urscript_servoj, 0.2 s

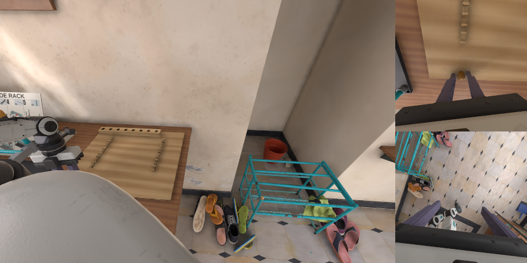R joints 30 107 -17 123 -70 93 -118, 300 -420 266, 0 0 -100, -57 -82 0, 128. L joints 87 122 -115 91 95 -73 15, 79 630 26, -14 -15 -98, 74 -67 0, 35. Torso joints 395. Base. Head 40 40. Camera 135 55 574, 59 49 -64, 64 -77 0
servoj([0.5249, 1.8632, -0.3044, 2.1523, -1.2277, 1.6229, -2.0624]) # right
rq_move(0) # right
servoj([1.5103, 2.1330, -2.0105, 1.5914, 1.6572, -1.2807, 0.2582]) # left
rq_move(186) # left
set_torso([0.395])
set_base([0.000, 0.000, 0.0000])
set_head([0.6986, 0.6964])

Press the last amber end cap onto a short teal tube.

rq_move(247) # left
set_head([0.6964, 0.6964])
